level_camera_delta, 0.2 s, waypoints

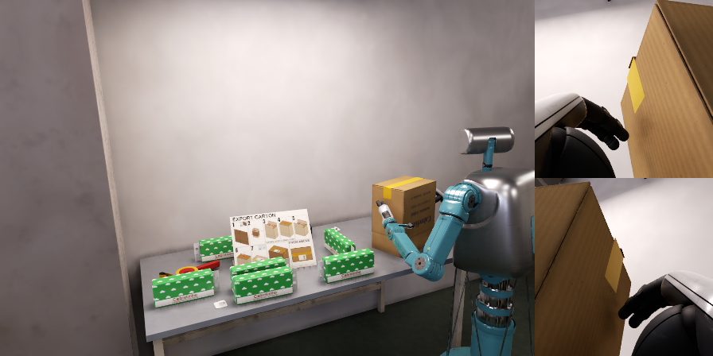R 887 600 2052, -95 30 7, -23 -87 44, 69, tips 15 5 125, 21 89 126, 4 89 125. L 591 601 1831, 19 30 94, 36 87 -35, 70, tips 15 -4 124, 21 -89 126, 4 -89 125. Base. Camera 1607, -1 21 98, 100 5 0

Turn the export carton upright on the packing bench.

R486506488500499500501t500500500i500500500m500501500 L515505511500500500501t500500500m500500500 B500500500
